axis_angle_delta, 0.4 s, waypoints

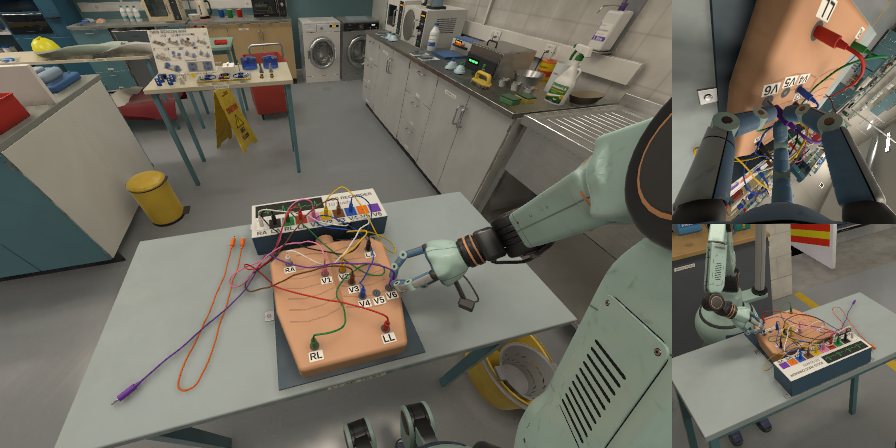R 320 -6 100, 19 74 -65, 17 63 76, 10, tips 0 -18 146, 11 1 145, -10 1 145. Base. Head -13 46. Camera 56 192 587, 68 -16 -72, -22 -97 0

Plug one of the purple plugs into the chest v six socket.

position: 0.3 0.3 -0.4; gripper: 0.0; thumb: 0.0 0.0 0.0; index: -1.5 -0.2 -0.7; middle: 1.6 -0.1 -0.8
head: 0.1 0.0
